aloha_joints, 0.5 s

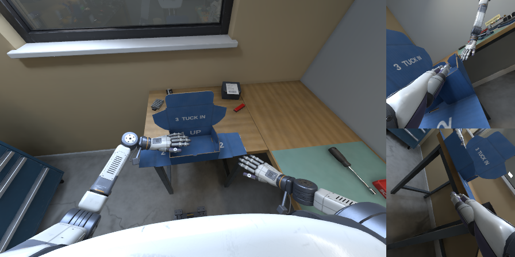R joints -43 64 -9 110 155 0 -133, 331 -357 801, 36 -7 -93, 68 71 20, 29, tips 56 104 74, 26 143 97, 4 153 102, -18 145 98, -40 123 86. L joints 16 20 -24 84 87 -71 -70, 467 48 867, -7 -47 -88, -14 88 -46, 30, tips 55 -104 74, 27 -144 96, 5 -154 102, -18 -144 98, -40 -124 82. Torso joints 797. Base. Head -7 52. Camera 122 -9 1502, 61 -7 -79, -12 -99 0
[0.286, 0.351, -0.414, 1.473, 1.521, -1.246, -1.230, 0.31, 0.055, -0.104, 0.074, 0.027, -0.144, 0.096, 0.005, -0.154, 0.102, -0.018, -0.144, 0.098, -0.040, -0.124, 0.082, -0.756, 1.121, -0.151, 1.924, 2.704, 0.007, -2.329, 0.31, 0.056, 0.104, 0.074, 0.026, 0.143, 0.097, 0.004, 0.153, 0.102, -0.018, 0.145, 0.098, -0.040, 0.123, 0.086, 0.797, 0.000, 0.000, 0.000, -0.117, 0.909]

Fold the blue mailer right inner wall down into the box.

[0.272, 0.345, -0.416, 1.456, 1.517, -1.237, -1.261, 0.34, 0.058, -0.102, 0.076, 0.027, -0.144, 0.097, 0.004, -0.153, 0.102, -0.018, -0.144, 0.098, -0.039, -0.122, 0.086, -0.828, 1.282, -0.060, 2.006, 2.572, 0.037, -2.061, 0.31, 0.056, 0.104, 0.074, 0.026, 0.143, 0.097, 0.004, 0.154, 0.102, -0.018, 0.144, 0.098, -0.040, 0.123, 0.086, 0.797, 0.000, 0.000, 0.000, -0.117, 0.908]
